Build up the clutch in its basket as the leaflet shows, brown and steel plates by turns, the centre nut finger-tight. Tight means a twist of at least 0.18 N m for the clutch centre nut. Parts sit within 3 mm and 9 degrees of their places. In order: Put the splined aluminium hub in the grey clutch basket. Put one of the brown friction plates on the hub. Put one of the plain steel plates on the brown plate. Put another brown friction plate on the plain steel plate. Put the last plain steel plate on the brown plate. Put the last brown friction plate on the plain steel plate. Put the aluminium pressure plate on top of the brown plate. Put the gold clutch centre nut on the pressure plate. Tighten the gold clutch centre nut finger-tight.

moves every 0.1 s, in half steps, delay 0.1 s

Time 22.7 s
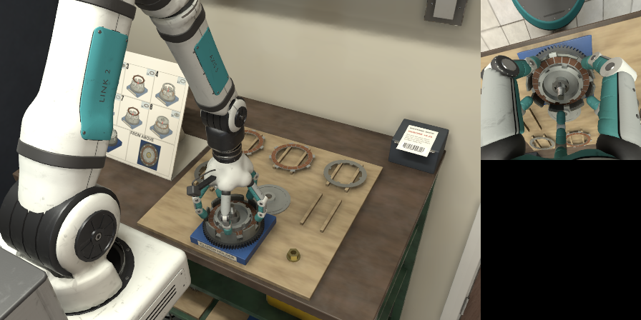C539 R485689442500600500512500599103t500437646i560481647m533547646r467547646l441481647e461537401

Rm507508500r493509500
Rm504504500r497503500
Rm499499500r501498500
hold
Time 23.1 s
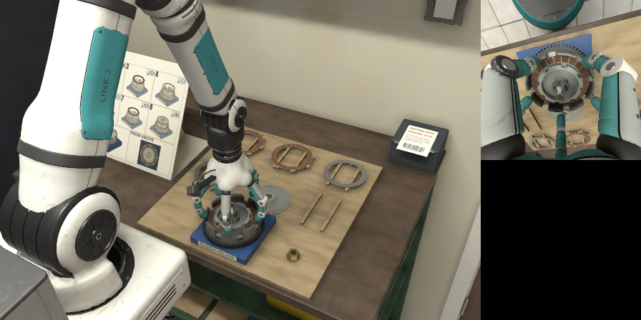C539 R485689443500600500512500599115t500437646i560480647m539554647r461554646l440480647e461537401

hold
hold
R500478500m499499500
R499456506t500501500i498501500r501498500l502501500
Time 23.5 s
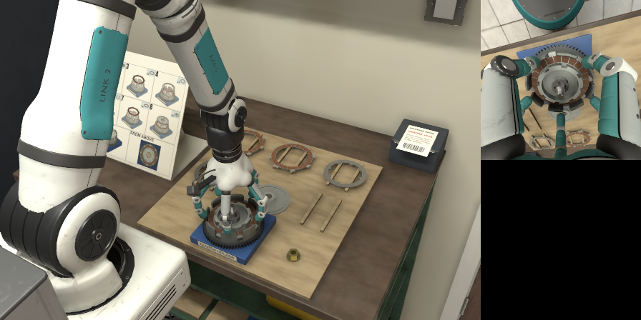C539 R485689443500600500512500599112t500437646i560480647m538552647r462552646l440480647e461537401

R489456533500502500500i499500500r501499500l501501500
R483468564500504500500t500505500i493502500m496494500r505494500l507503500
R477488588500504500500t500501500i499500500m499499500r501499500l501501500
R474504595500504500500t500502500i496501500m498497500r502497500l504501500
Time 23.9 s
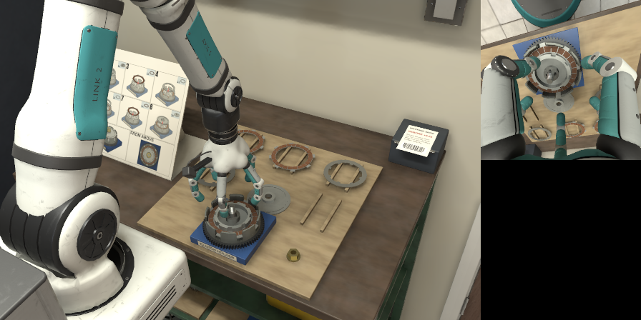C539 R482681450500600500514500599107t500438646i558481647m536550647r464550646l442481647e457534399

R474512597500506502500i501500500m501500500r499500500l499499500
R474512597502506502500m500499500
R474512595502504500500i501500500m500501500
R474516593502504500500r500501500l499500500
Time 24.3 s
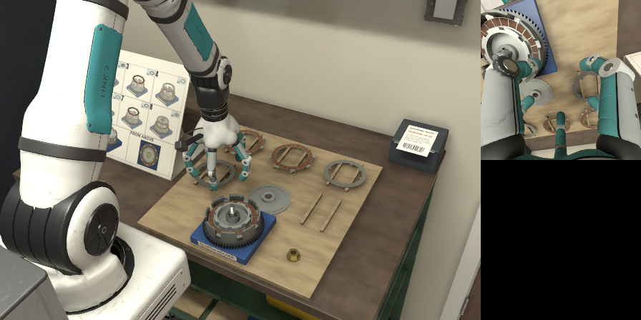C539 R477683472500600499518501598103t500440646i557481647m535548647r465548646l444482647e455542412

R478532584502506500500
R482548570
R490552543502502500500
R495542518502502500500
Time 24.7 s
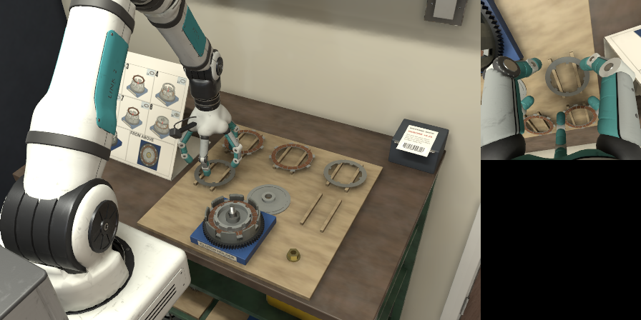C539 R471691491500600499521501598104t500440646i557481647m535549647r465548646l443482647e454553424

R500526502
R500512498
R501504496
hold
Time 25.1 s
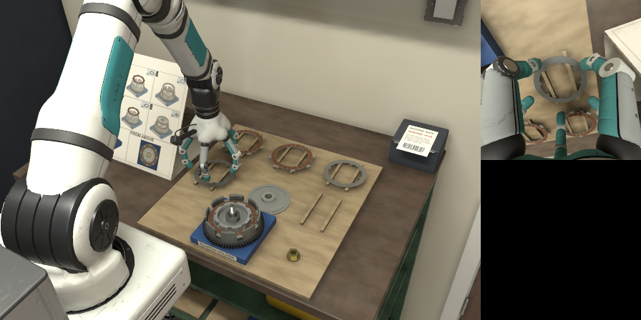C539 R471697494500600500522500598104t500440646i557481647m535549647r465548646l443482647e454558429

hold
hold
R503508496502500500500
R503520496
R501524496
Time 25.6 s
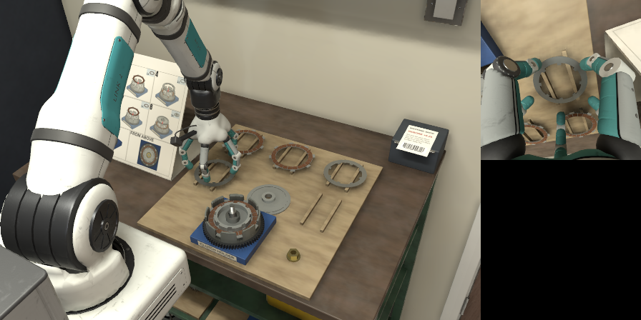C539 R471698494500600500522500598104t500440646i557481647m535549647r465548646l443482647e454558429

R500520498
R500512498
R500506498
hold
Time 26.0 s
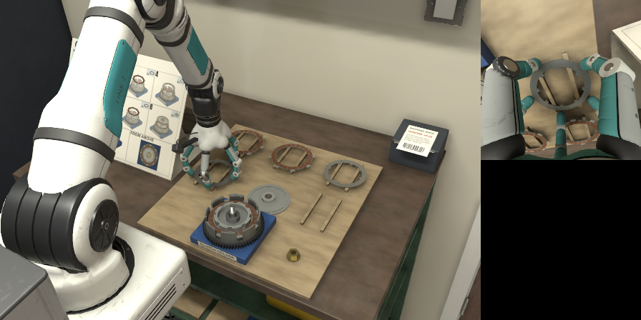C539 R471703494500600500522500598104t500440646i557481647m535549647r465548646l443482647e455561431

hold
hold
Rt500504500i497501500m498497500r502497500l503501500
Rt500507500i493502500m496494500r504494500l507502500
Rt500505500i490503500m494492500r506491500l510503500
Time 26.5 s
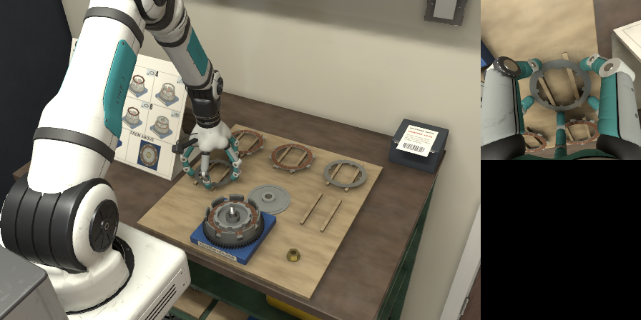C539 R471703494500600501522499598102t500442646i556482647m534548647r465548646l445482647e455561431

Rt500505500i495502500m497496500r503496500l505502500
Rt500505500i495502500m497496500r503496500l505502500
Rt500505500i500501500m500499500r501500500l500501500
Rt500502500i496502500m498496500r503497500l504502500
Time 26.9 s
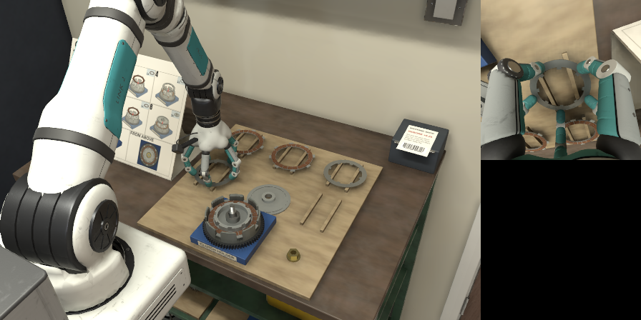C539 R471703494500600501522499598090t500448646i551483647m531543647r468543646l449483647e455561431

Rt500505499i488504498m493490498r507490498l512504498
Rt500511498i481506496m489484496r512484496l519506496
Rt500512497i479507495m488482495r513483495l521507495
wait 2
R501488496r513483496
R501470496
R503442494502502500500
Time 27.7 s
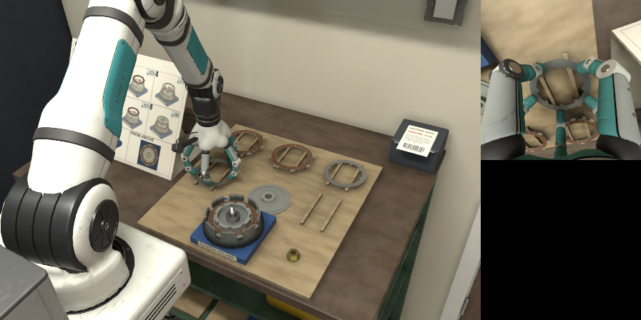C539 R471702494500600501522499598088t500449646i551483647m531543647r469543647l449483647e455561430

R504424486
R509420463500504500500
R517430436498506500500
R523452414498506500500
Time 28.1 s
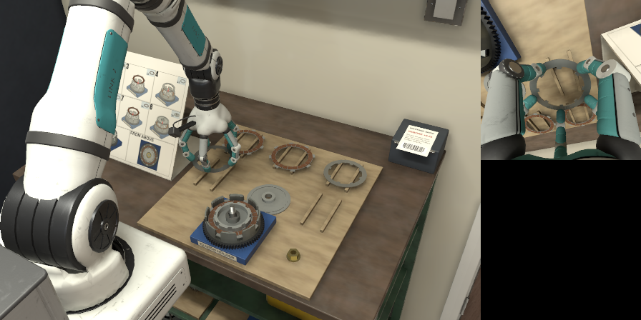C539 R472688490500600501523499597088t500449646i551483647m531543647r469543647l449483647e454551422

R526474403500506500500
R527488397500506500500
R527492397498506500500
R527492397498506500500
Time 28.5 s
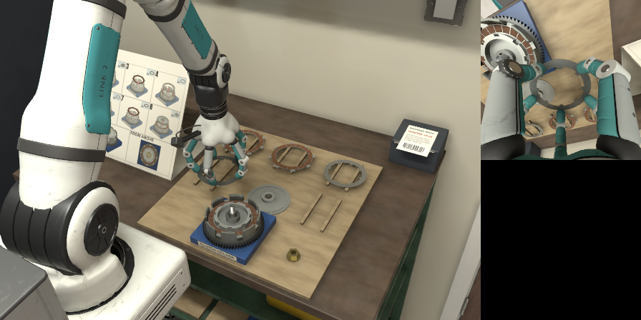C539 R478681467500600501529499596088t500449646i551483647m531543647r469543647l449483647e455540409

R525492399498506500500
R524504404498506500500
R522520418498504500500
R513534449
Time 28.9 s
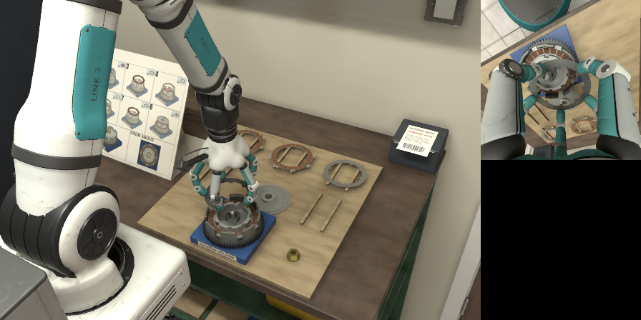C539 R483682446500600501533499595088t500449646i551483647m531543647r469543647l449483647e456534398

R505538479500502500500
R501526494
hold
hold
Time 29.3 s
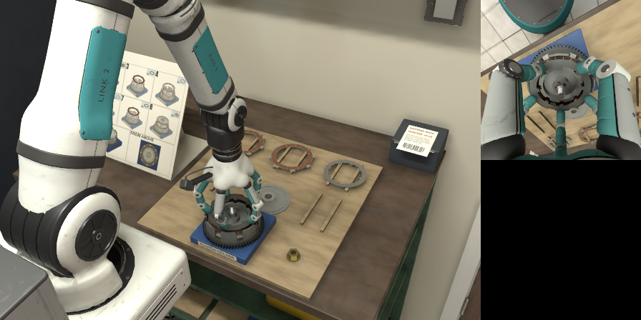C539 R485688442500600500534500594088t500449646i551483647m531543647r469543647l449483647e460536400

hold
R500502498
R500506500
R500506500
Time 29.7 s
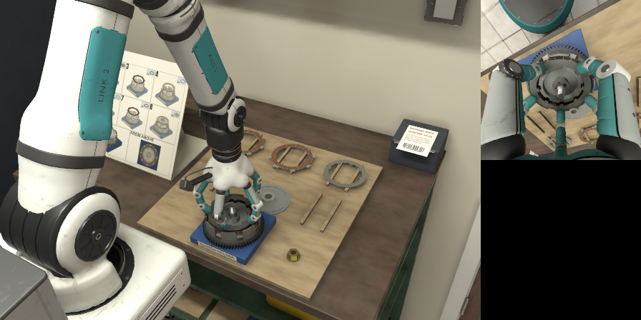C539 R485689442500600501534499594088t500449646i551483647m531543647r469543647l449483647e460536400

R500504498
hold
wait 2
Rt500511498i481507496m489485496r511485496l519507496
Rt500505499i490504498m494491498r506492498l510504498
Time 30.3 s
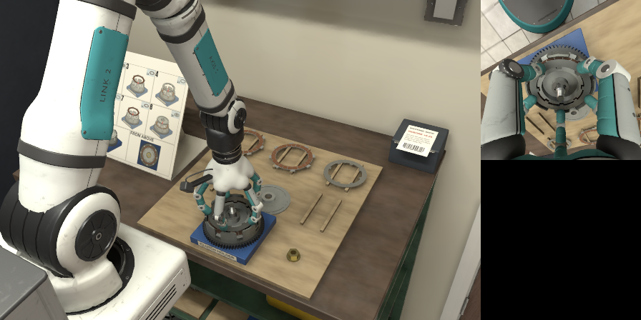C539 R485690442500600501534499594088t500449646i551483647m531543647r469543647l449483647e461537401

Rt500498500i499501500m500499500r501499500l501501500
Rt500495500i502500500m502502500r499502500l498500500
Rm502503500r498503500
Ri502500500l498500500
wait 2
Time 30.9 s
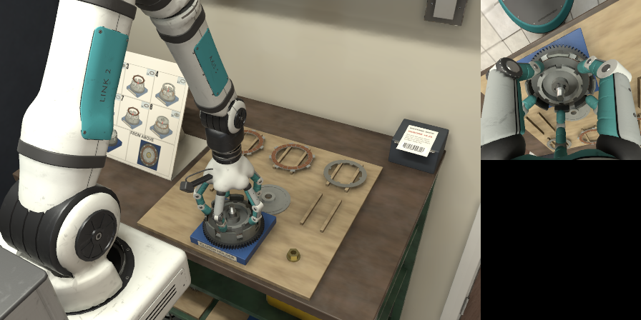C539 R485690443500600501534499594094t500445646i552483647m533545647r468544647l448483647e461537401

Rt500499501
hold
R501500496
Rt500498500
hold
R500488498
R502468498t500497500r498502500
R510456514500496500500t500496500i503499500m501502500r498503500l497499500
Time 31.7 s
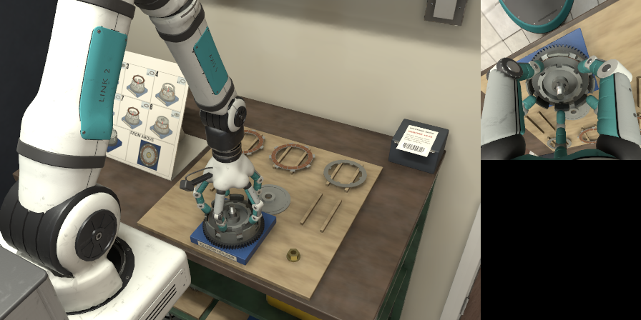C539 R485688443500600500534500594096t500444647i553483647m533545647r467545647l447483647e460536401

R525458540500488500500t500494500i506498500m503505500r496505500l494498500
R539474566498482500500t500492500i509497500m505507500r495507500l491497500
R547494580498478500500t500491500i510497500m506508500r495508500l490497500
R550508584500476500500
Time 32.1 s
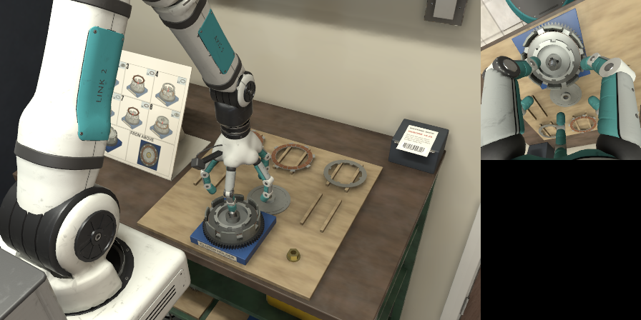C539 R491681453500600500524500597110t500437647i559481647m536550647r463551647l441481647e460536400

R552512584502474500500r498503500
R552510584502472500500
R550510584502472500500
R550510584502472500500
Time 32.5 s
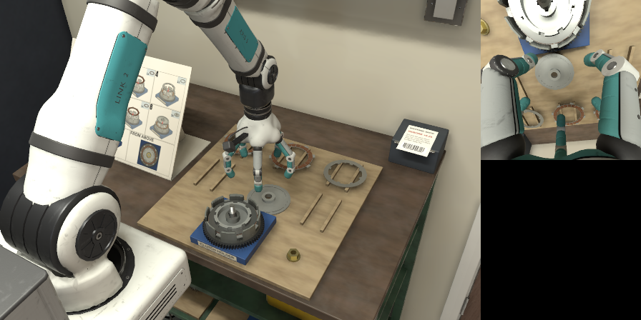C539 R502684472500600500504500600119t500432647i564479647m540555647r461555647l435479647e466545411

R550510584502472498500
R550510586500472498500
R550512586500472500500
R549518582502474500500
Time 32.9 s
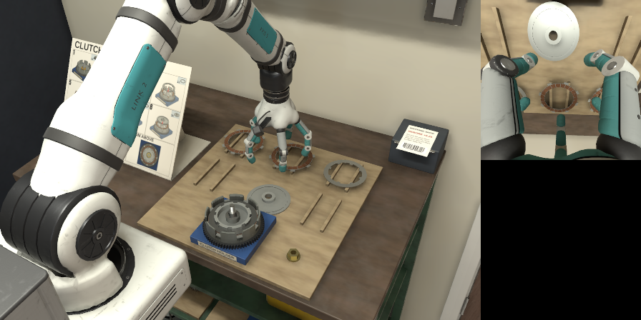C539 R513686492500600499482501598120t500432647i565479647m540555647r460555647l435479647e472558421

R546530573502478498500
R534536556502484498500
R519538533502488500500
R510528514502492498500
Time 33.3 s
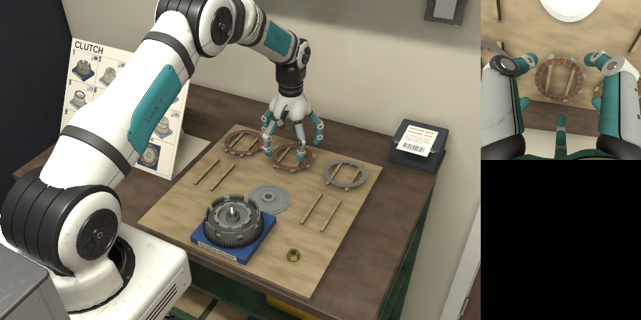C539 R521693507500600499468501595120t500432647i565479647m540555647r460555647l435479647e477576430

R504518501
R500506498
hold
hold
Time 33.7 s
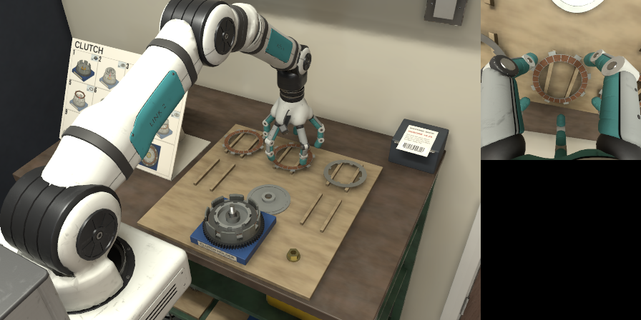C539 R522697508500600500465500594120t500432647i565479647m540555647r460555647l435479647e478581432

hold
R501510494502500502500
R501522492
R501524494
R501518496
R500512498
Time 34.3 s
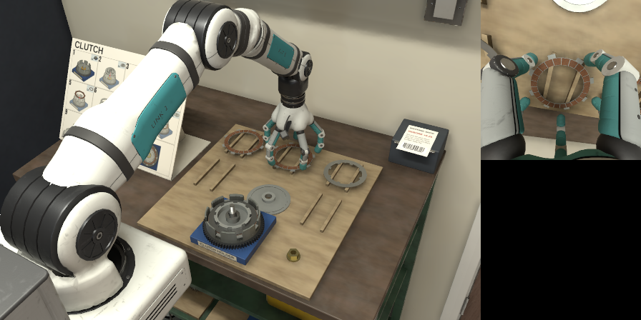C539 R522701507499600500465500594120t500432647i565479647m540555647r460555647l435479647e479583432

R500506498
R500502498
hold
Rt500506500i497501500m498497500r502497500l503501500
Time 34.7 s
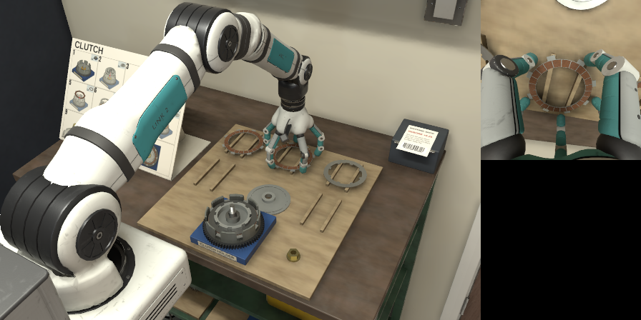C539 R522703507499600500465500594120t500432647i565479647m540555647r460555647l435479647e479585433

Rt500510500i494502500m496495500r504495500l507502500
Rt500512500i491503500m494492500r505492500l510503500
Ri500499500m494491500r506491500l499499500
Rt500499500i502499500m493491500r507491500
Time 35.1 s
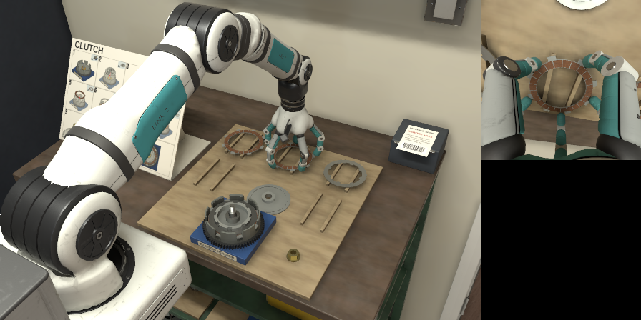C539 R522703507499600500465500594109t500439647i562480647m537551647r463552647l438480647e479585433

Ri492502500m496495500r504495500l508502500
Rt500504499i484505499m494492499r506492499l517505499
Ri484505499m494492499r506492499l517506499
Rt500507499i486505498m493491498r506491498l514505498
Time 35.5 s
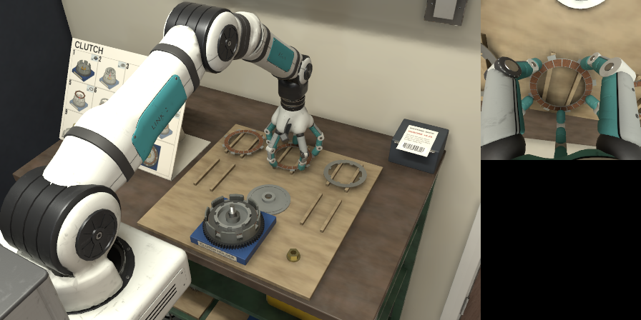C539 R522703507499600501465499594096t500442647i558481647m532544647r468544647l443481647e479584433

R501502496500500500500t500505500i484505498m492490498r507490498l515505498
Rt500504500i483506498m491489498r508489498l517506498
R501494494t500504500i481507498m491488498r509488498l518507498
R501480494t500505499i480507497m490487497r510487497l520507497
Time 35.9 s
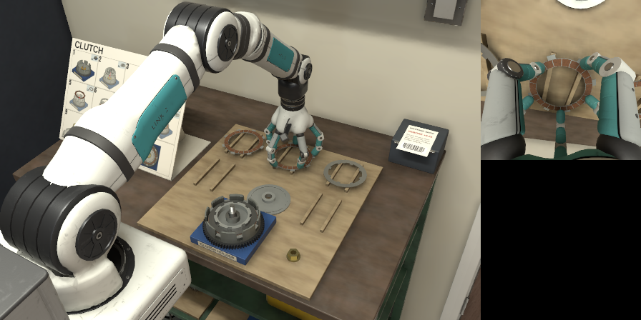C539 R522703507500600501465499594091t500447646i558481647m532544647r468543647l443481647e479584433

R499458494t500506499i479508497m489486497r511486497l521508497
R495436491500498500500t500507499i477508497m488485496r511485496l522508497
R487426476500496500500t500508499i476509496m487484496r512484496l524509496
R473430452500492500500t500509499i475509496m487483496r513483496l525509496
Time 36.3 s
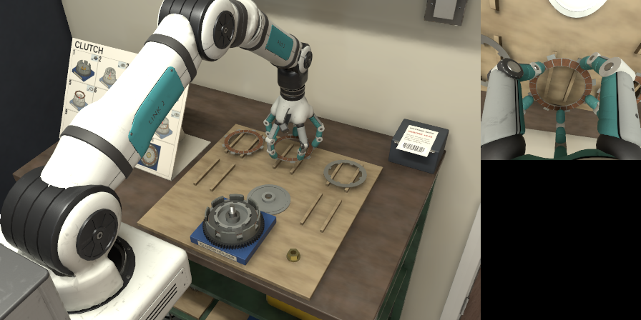C539 R522693506500600501464499593091t500447646i557480647m532543647r468543647l443480647e478578431

R462446430500490500500m487482495r513483495
R454468416500490500500
R450486412498490500500
R448490410498488502500
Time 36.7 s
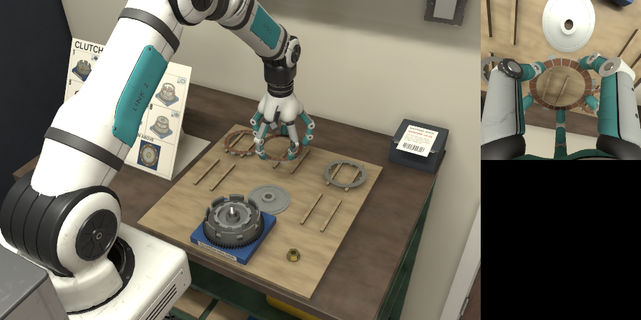C539 R513683490500600501458499591091t500447646i557480647m532543647r468543647l443480647e473559422

R448490410498488502500
R448490410500488500500t500510498
R448492410500488500500
R448492410498488502500
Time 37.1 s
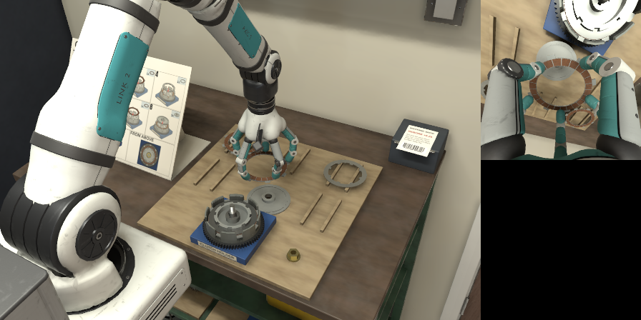C539 R501682471500600501450499586091t500447646i557480647m532543647r468543647l443480647e467546411

R448492410498488502500
R450492410498488500500
R452498414500490500500
R456512425500492502500
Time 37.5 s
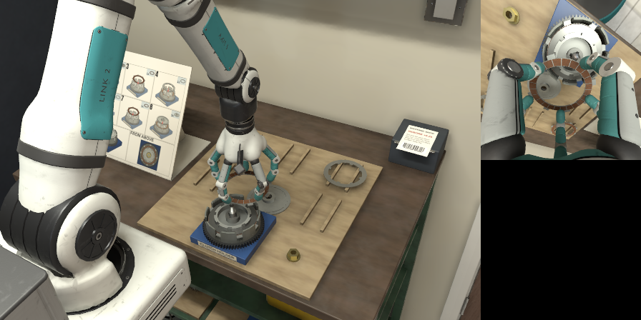C539 R490681452500600501442500581091t500447646i557480647m532543647r468543647l443480647e460536401

R470526445
R486538472498498500500
R496532489498498500500
R499516496
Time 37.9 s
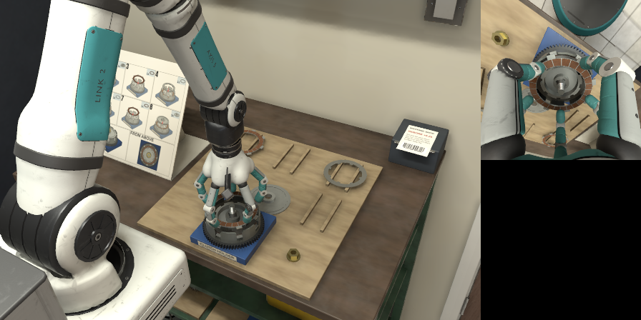C539 R485686442500600500440500580091t500447646i557480647m532543647r468543647l443480647e459535399

hold
hold
hold
R500500500
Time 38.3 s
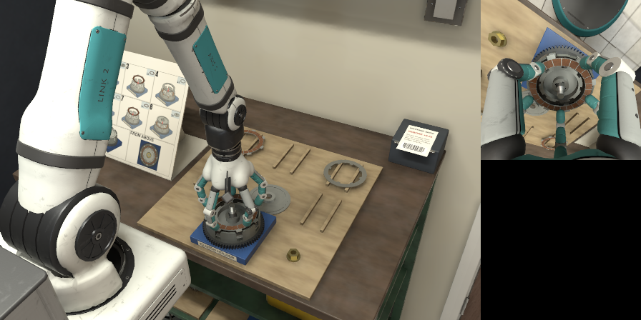C539 R484688442500600500439500579091t500447646i557480647m532543647r468543647l443480647e460536400

R500504500502502500500
R500504500
R500504498
hold
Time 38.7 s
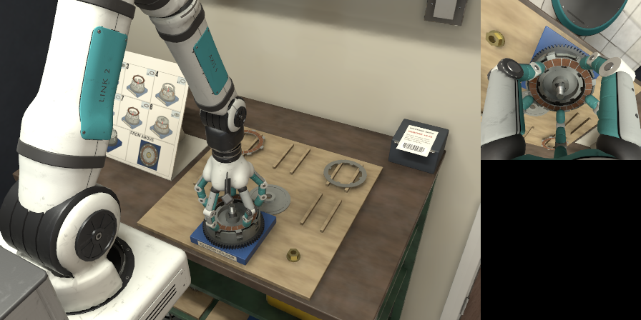C539 R484689443500600500440500580091t500447646i557480647m532543647r468543647l443480647e460536401

hold
Rt500508498i477509496m488485496r512485496l523509496
Rt500501500i487506499m495494499r505494499l513505499
Rt500493500i498502500m502504500r498504500l501502500
Rt500490500i502500500m505508500r495508500l497500500
Rt500490500i503500500m506509500r494509500l496500500
Rt500495500m504506500
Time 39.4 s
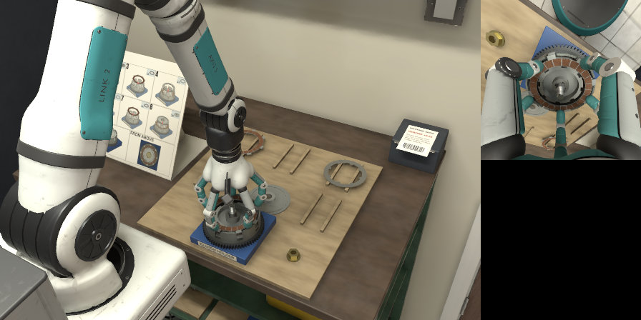C539 R484689443500600500440500580095t500444646i558481647m533544647r468544647l443481647e460537401

Rm503504500r498503500l498500500
Rm500501500
hold
hold
R502478498m500499500
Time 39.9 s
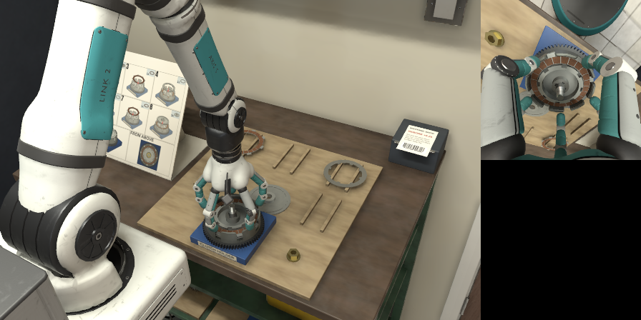C539 R484689443500600500440500580111t500437646i560480647m537552647r462551647l440481647e461537401

R508458501t500502500i498501500m499499500r501499500l502500500
R528456514500502500500
R552466532500504500500t500506500i492503500m495494500r505493500l508502500
R572486545500504500500t500501500i499500500m500499500r501499500l501501500
